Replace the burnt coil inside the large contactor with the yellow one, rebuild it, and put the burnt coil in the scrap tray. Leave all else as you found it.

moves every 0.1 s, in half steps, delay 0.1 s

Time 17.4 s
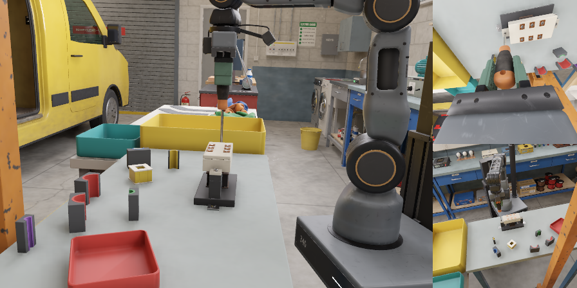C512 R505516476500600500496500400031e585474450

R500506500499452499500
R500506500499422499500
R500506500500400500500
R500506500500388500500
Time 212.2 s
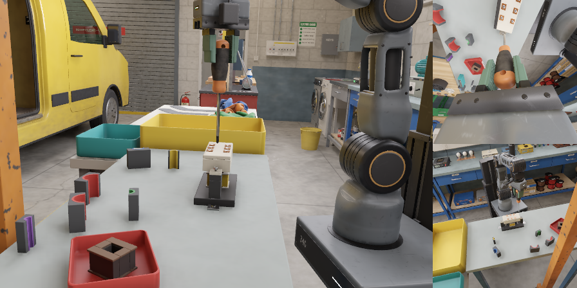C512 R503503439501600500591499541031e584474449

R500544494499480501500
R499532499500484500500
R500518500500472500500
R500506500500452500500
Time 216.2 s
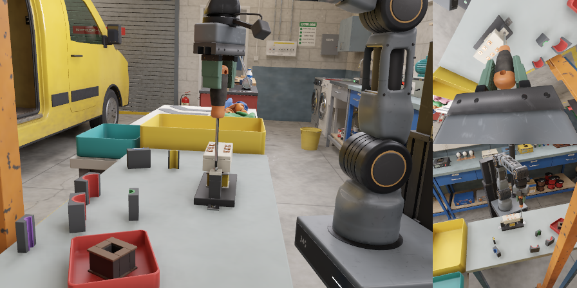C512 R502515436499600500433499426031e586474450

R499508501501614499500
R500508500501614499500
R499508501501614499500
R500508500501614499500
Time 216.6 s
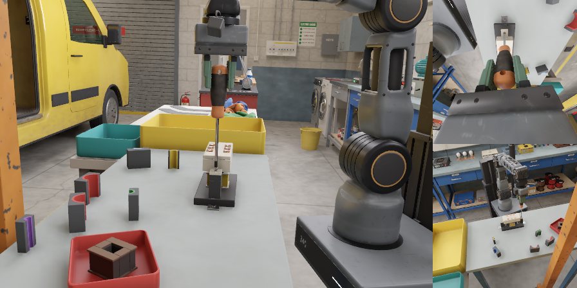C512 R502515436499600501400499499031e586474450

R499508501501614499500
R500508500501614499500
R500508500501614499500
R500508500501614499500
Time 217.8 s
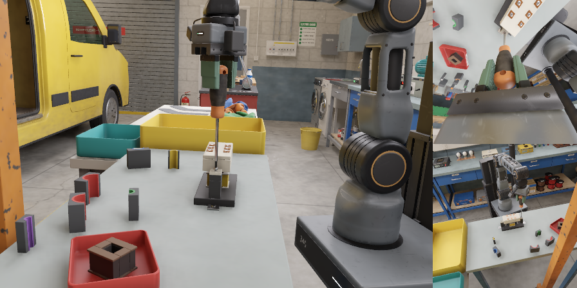C512 R503515436500600500578500562031e585474450

R499508501501614499500
R499508501501614499500
R500508500501616499500
R500508500501614499500
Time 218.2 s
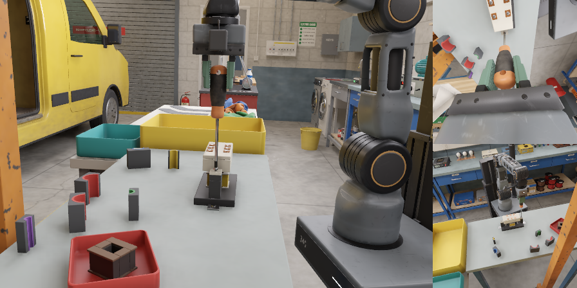C512 R502515436500600499599500484031e585474450

R500508500501614499500
R500508500501610499500
R500508500500590500500
R500508500500566500500
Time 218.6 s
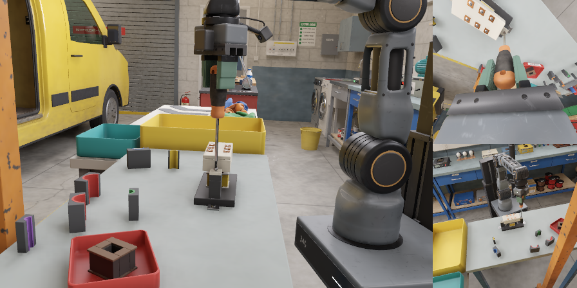C512 R502515436499600499558500418031e586474450

R499508501500538500500
hold
hold
hold
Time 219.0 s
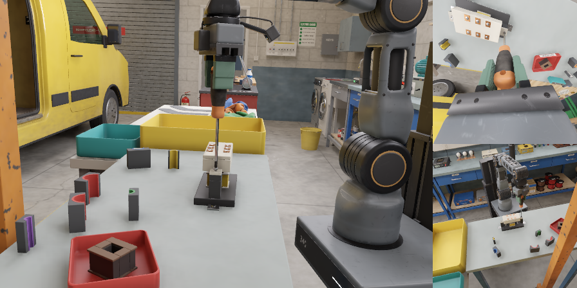C512 R502515436499600499538499407031e586474450

R499496499
R499484499501494499500
R500484500500462500500
R500492500499426501500
R500498500499404499500
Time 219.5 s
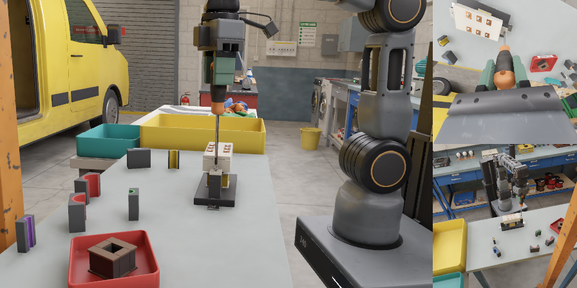C512 R502513436499600499548500412031e586474450

R500500500499394499500
R500500500500390500500
R501500501499388501500
R500500500500388500500
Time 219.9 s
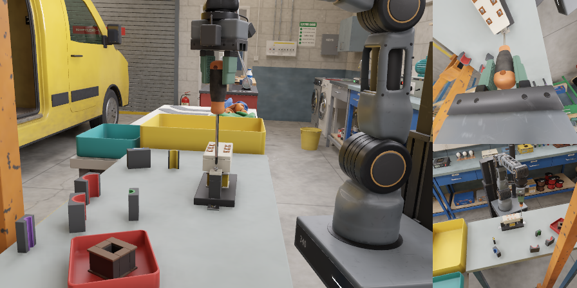C512 R502513436500600499595499469031e585474449

R499500501499388499500
R500500500499386499500
R500500500499386501500
R500500500499386501500
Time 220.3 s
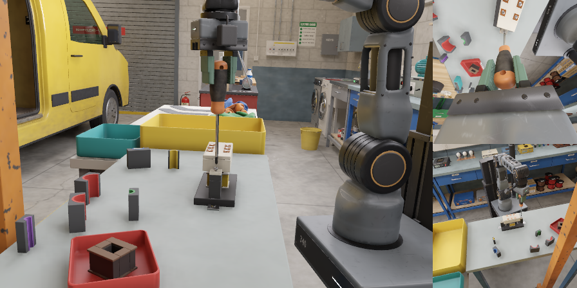C512 R502513436502600499588499548031e585474449

R500500500500386500500
R500500500500388500500
R500498500500388500500
R500498500499388499500
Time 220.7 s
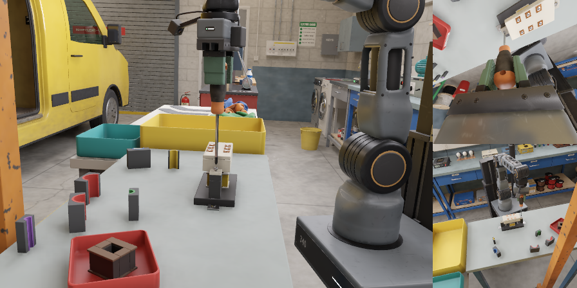C512 R502513436501600501523499597031e585474449

R499500501499388499500
R499500501499386501500
R501500501499386501500
R501500501500388500500
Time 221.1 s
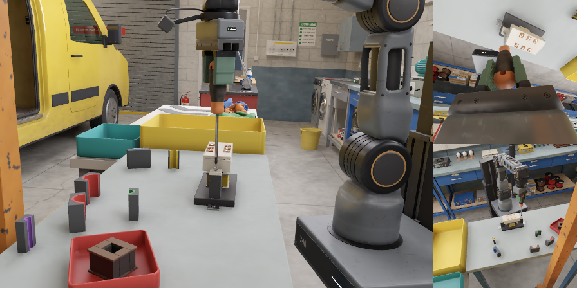C512 R502513436500600501444499583031e585474449

R500500500500388500500
R499500499500388500500
R500498500500388500500
R500498500500396500500
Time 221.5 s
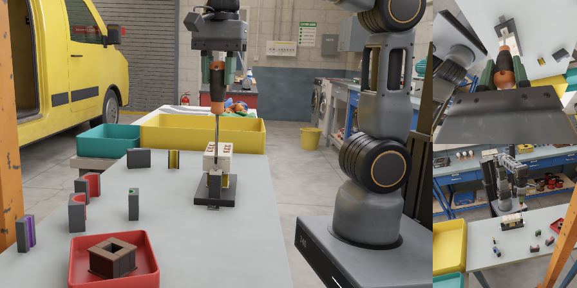C512 R502513436499600501401499515031e585474450

R500500500497408500500
R500500500499444499500
R500500500500480500500
hold
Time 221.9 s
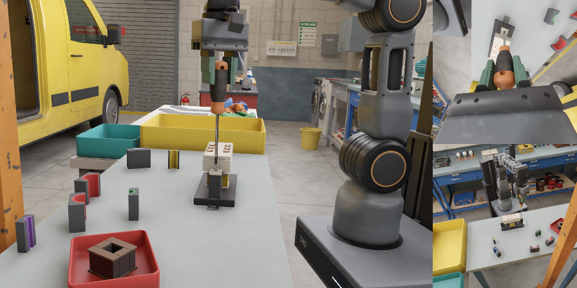C512 R502513436499600501411500454031e585474450

hold
R499510501
R499520501500506500500
R500516500500538500500
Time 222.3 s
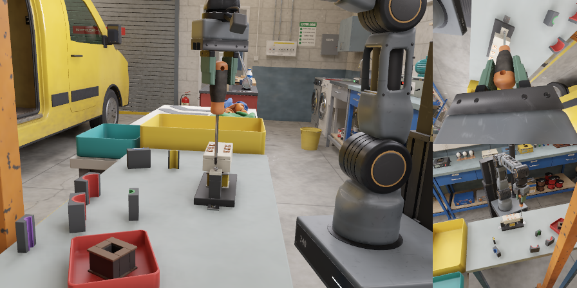C512 R502513436499600501412499453031e586474450

R500506500500572500500
R500506500500596500500
R500506500500608500500
R500506500500614500500
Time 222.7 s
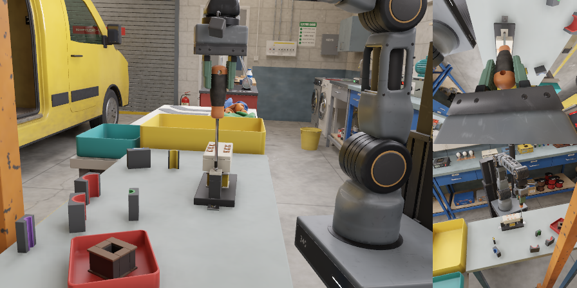C512 R502515436499600501400499496031e586474450

R499506499501614499500
R499506499501614499500
R500506500500614500500
R500506500500614500500
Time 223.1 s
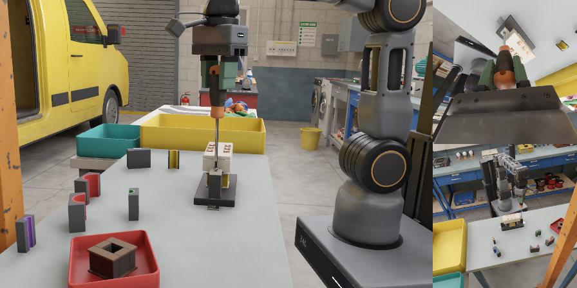C512 R502515436500600501429499571031e585474450

R499506501501614499500
R497506500501614499500
R500506500503614500500
R500506500503614500500
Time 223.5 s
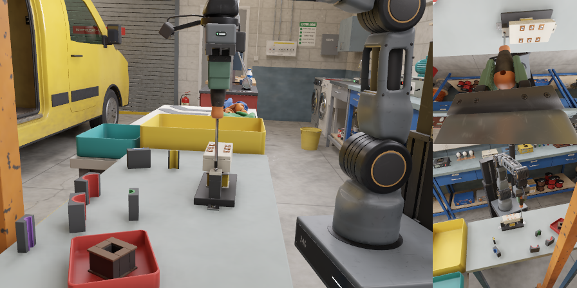C512 R502515436501600500514500599031e585474449

R500506500503616500500
R499506501500616500500
R499506501500614500500
R500504500501614499500
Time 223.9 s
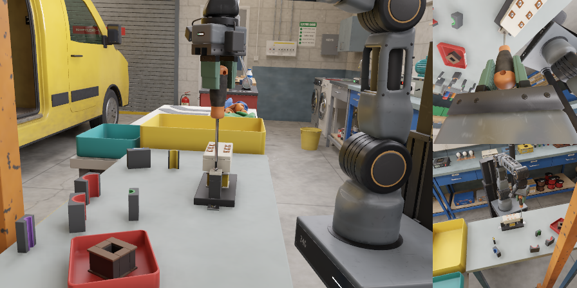C512 R502515436501600500577500564031e585474450

R500504500501614499500
R500504500501612499500
R500504500501612499500
R500504500501614499500
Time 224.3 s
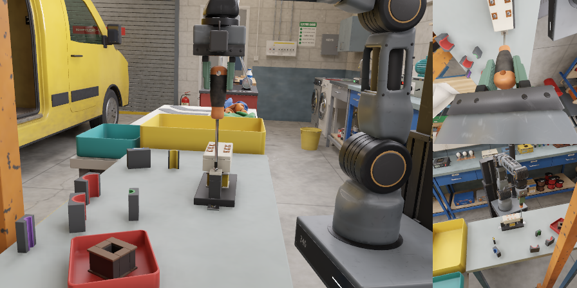C512 R502515436500600499597500478031e585474450

R500504500501614499500
R500504500501606499500
R500504500501592499500
R500504500500556500500
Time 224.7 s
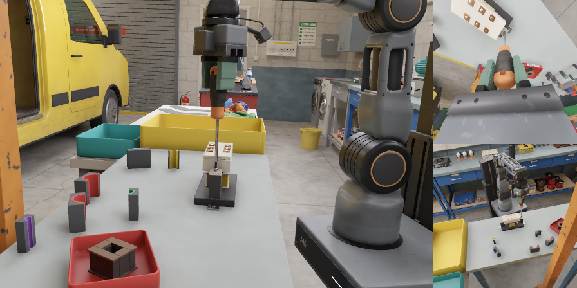C512 R502515436500600499560499420031e586474450

hold
R500504500501504499500
hold
hold
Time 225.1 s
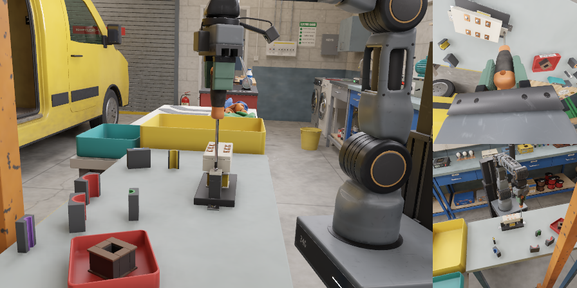C512 R502515436499600499538499407031e586474450

R500494500
R500484500500494500500
R500484500500462500500
R500492500500426500500
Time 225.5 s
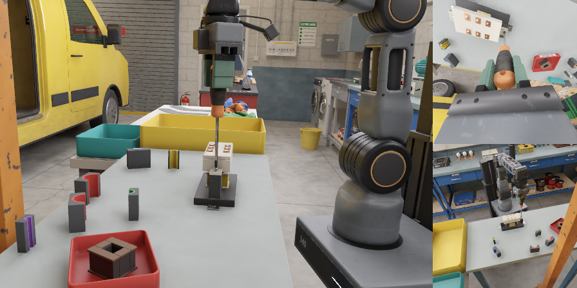C512 R502514436499600499539499408031e586474450

R500500500500402500500
R500500500500392500500
R501500501499388499500
R500500500499388499500
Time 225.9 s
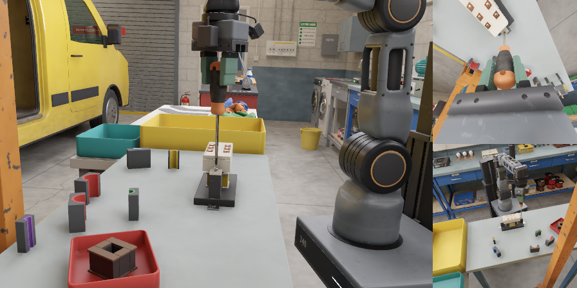C512 R502513436500600499587500451031e585474450

R500500500497388500500
R500498500499388501500
R500498500500388500500
R500500500500388500500
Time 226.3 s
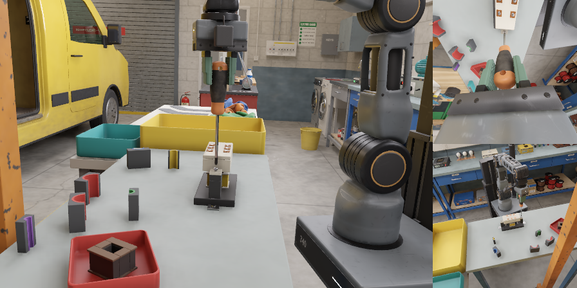C512 R502513436501600499592500540031e585474449

R500500500499388499500
R501500501499386499500
R500500500499386501500
R500500500499388501500
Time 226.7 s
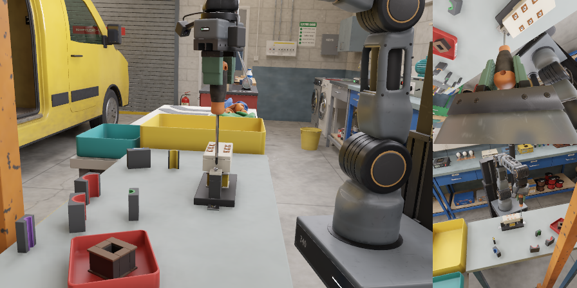C512 R502513436501600500542499591031e585474449

R500500500500388500500
R499500501500388500500
R499500501500388500500
R500498500500388500500
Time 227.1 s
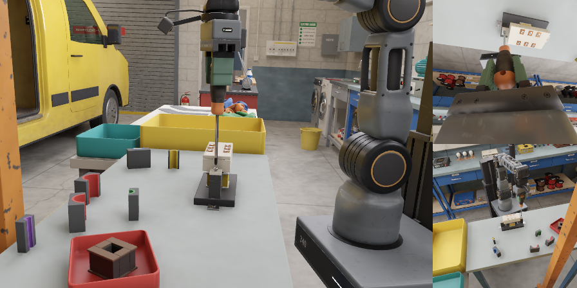C512 R502513436500600501462499593031e585474449

R500498500499388499500
R500500500499388499500
R500500500499388501500
R500500500499388501500
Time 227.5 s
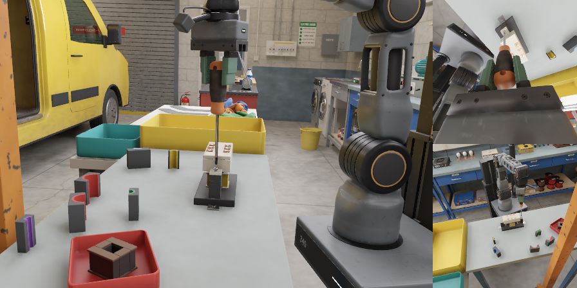C512 R502513436500600501406500535031e585474449

R500498500500396500500
R500500500500408500500
R500500500500444500500
hold
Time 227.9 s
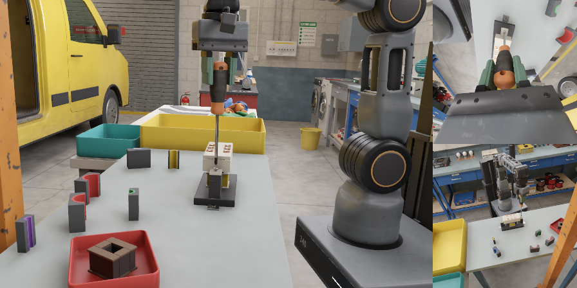C512 R502513436499600501410500456031e586474450

hold
hold
R500510500500500500500
R500520500500506500500
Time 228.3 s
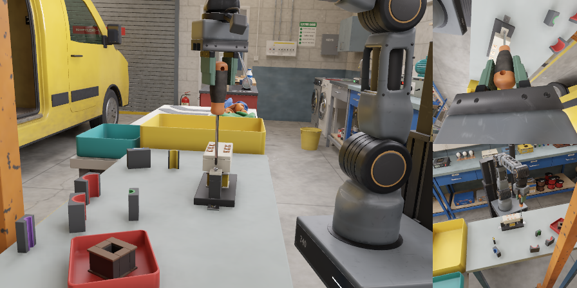C512 R502513436499600501412500453031e586474450

R500516500500536500500
R500506500500572500500
R500504500500598500500
R500504500501610499500
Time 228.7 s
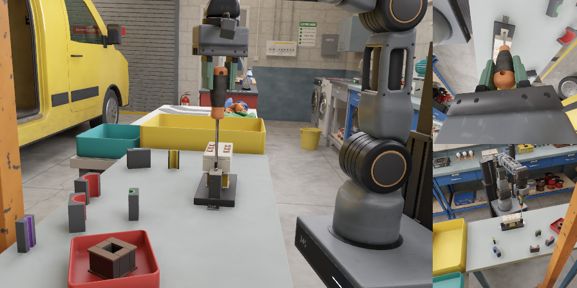C512 R502515436499600501401499486031e586474450

R500504500501614499500
R500506500501612499500
R500504500500614500500
R500504500500614500500
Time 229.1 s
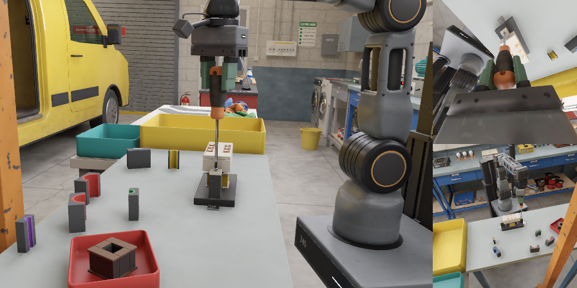C512 R502515436500600501416499555031e585474450

R500504500501614499500
R500504500501614499500
R500506500501614499500
R500506500501614499500
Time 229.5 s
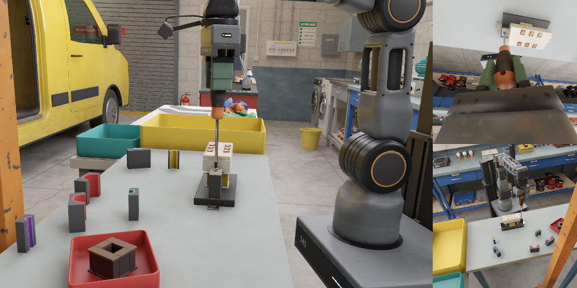C512 R502515436501600501484500599031e585474449

R500506500501614499500
R500504500501614499500
R500506500501614499500
R500506500501614499500
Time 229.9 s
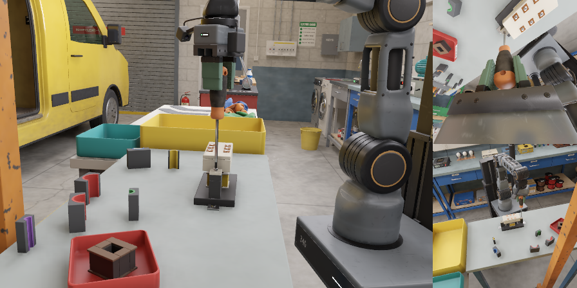C512 R502515436501600500562500579031e585474449

R500506500501614499500
R500504500501614499500
R500506500501614499500
R500506500501614499500
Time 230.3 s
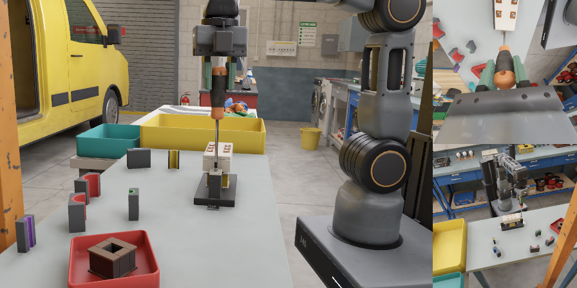C512 R502515436501600499600500508031e585474450

R500506500501614499500
R500506500501612499500
R500506500501606499500
R500506500501592499500
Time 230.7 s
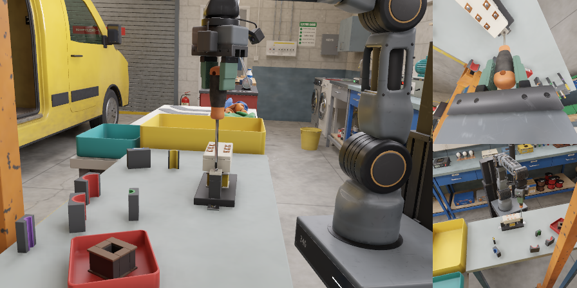C512 R502515436500600499574499433031e586474450

R500506500501556499500
R500506500500522500500
hold
hold
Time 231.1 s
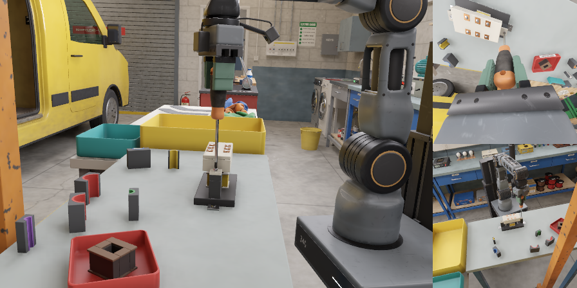C512 R502515436499600499538499408031e586474450

R500494500
R500484500501494499500
R500484500500462500500
R500492500500426500500
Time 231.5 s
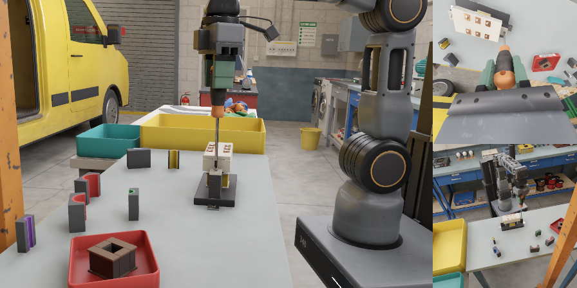C512 R502514436499600499539500408031e586474450

R500498500499402499500
R500500500499392499500
R500500500499390501500
R500500500499388501500
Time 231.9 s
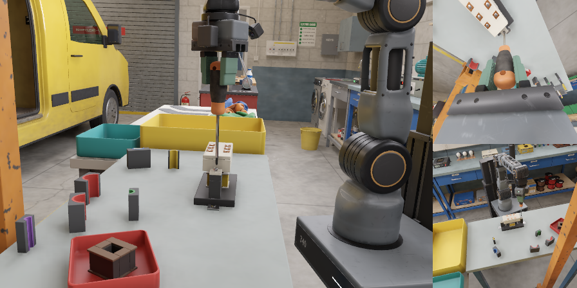C512 R502513436500600499587499451031e585474450

R500500500500388500500
R500500500500388500500
R501500501499388499500
R501498501499388499500
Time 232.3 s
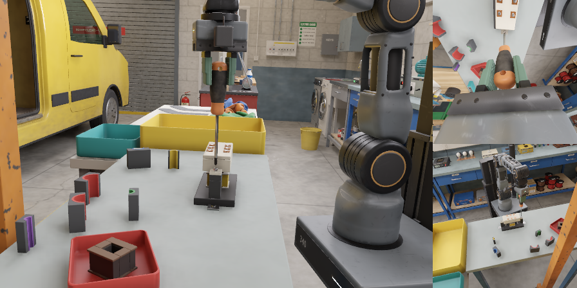C512 R502513436501600499595500530031e585474449

R499500501500388500500
R500500500500386500500
R500500500500386500500
R500500500497388500500
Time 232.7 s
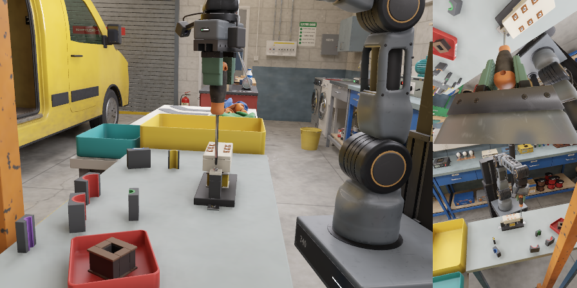C512 R502513436501600501542499591031e585474449

R500500500497388500500
R500500500500388500500
R500498500500386500500
R500498500500386500500
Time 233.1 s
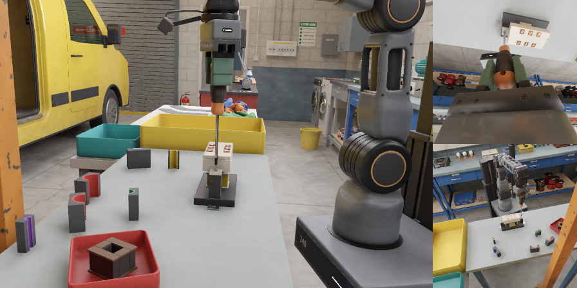C512 R502513436501600501462499593031e585474449

R499500501499388501500
R500500500500388500500
R500500500500388500500
R500498500500390500500
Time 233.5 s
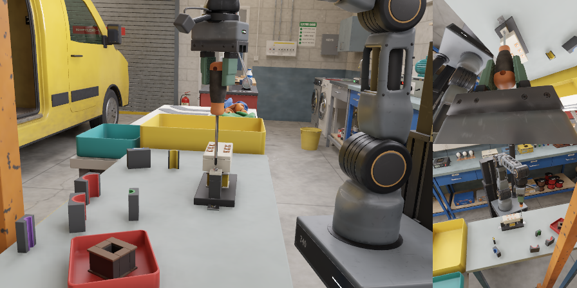C512 R502513436500600502403499525031e585474450

R500500500497396500500
R500500500497410500500
R500500500500444500500
R500498500
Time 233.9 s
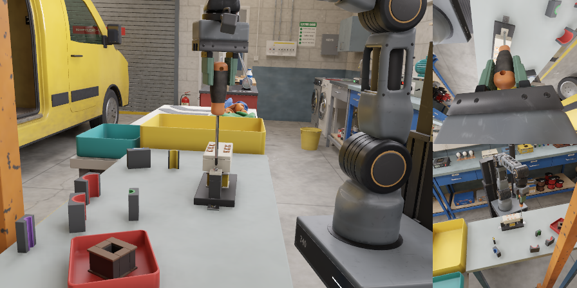C512 R502513436499600500408499461031e586474450

R500498500500496500500
hold
hold
R499512499
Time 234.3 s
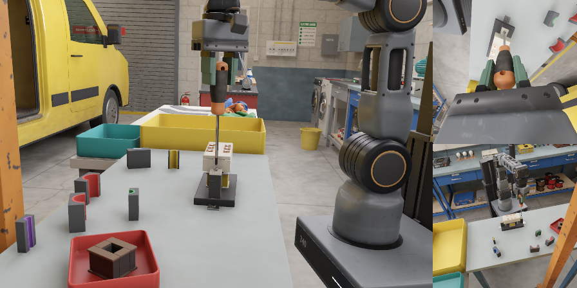C512 R502513436499600500412499452031e586474450

R499522499500506500500
R500518500501538501500
R500508500501574501500
R499506501500598500500
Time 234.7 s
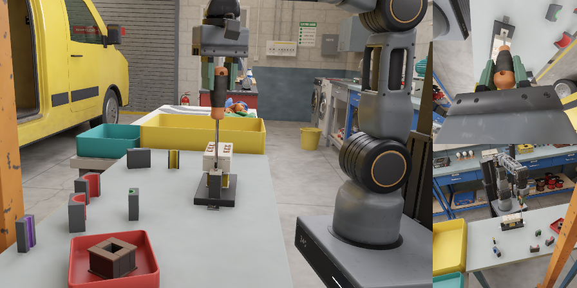C512 R502515436498600501405499469031e586474450

R499506501501608499500
R500506500501612499500
R500506500501614499500
R500506500501614499500
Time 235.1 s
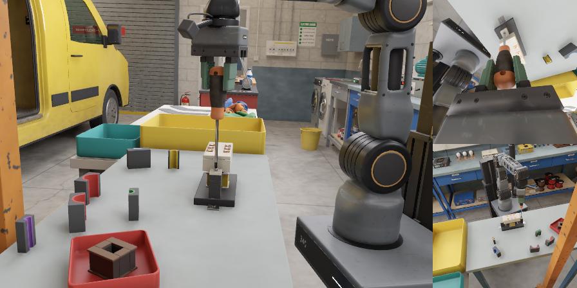C512 R502515436500600501416499554031e585474450

R500506500501616499500
R500506500501614499500
R500506500500614500500
R500506500500614500500
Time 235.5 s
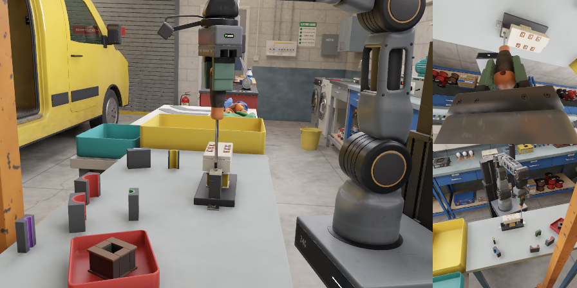C512 R502515436501600501483499599031e585474449

R500506500501614499500
R499506501501614499500
R500506500500614500500
R500506500500614500500
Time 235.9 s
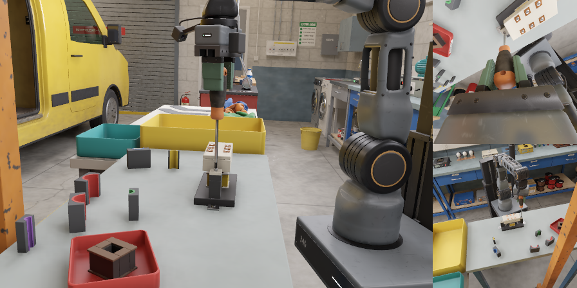C512 R502515436501600500553499585031e585474449

R500506500501614499500
R500506500501614499500
R500506500500614500500
R500506500500614500500
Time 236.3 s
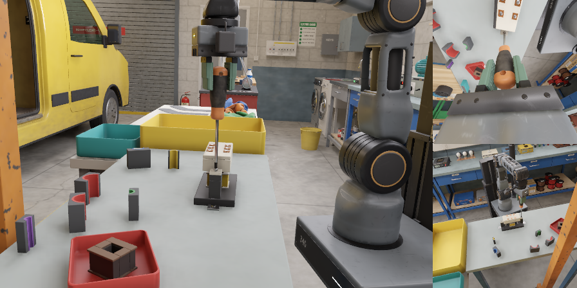C512 R502515436501600499598500519031e585474450

R497506500501614499500
R497506500501614499500
R500506500500614500500
R500506500501608501500
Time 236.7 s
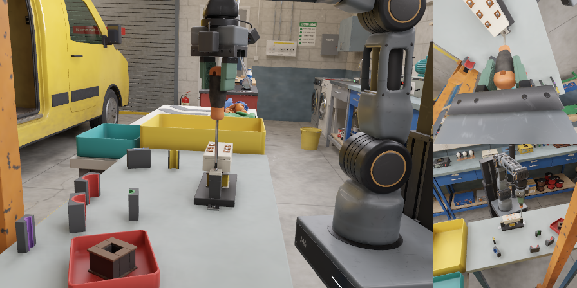C512 R502516436500600498574499433031e586474450

R500506500500592500500
R497506500501556499500
hold
R500506500500504500500
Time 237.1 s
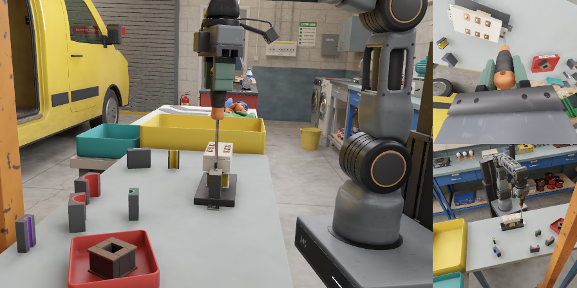C512 R502516436499600499539499408031e586474450

hold
hold
R499494499
R499484499500494500500
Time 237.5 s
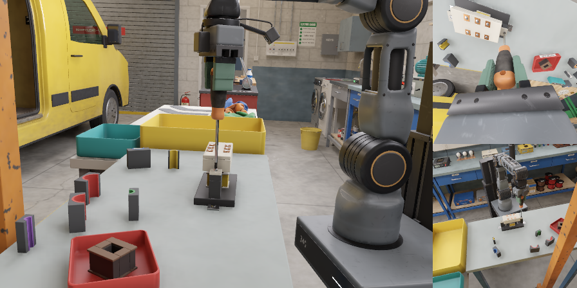C512 R502516436499600499538499408031e586474450

R500484500500462500500
R501494501500426500500
R499498501500404500500
R500498500500394500500
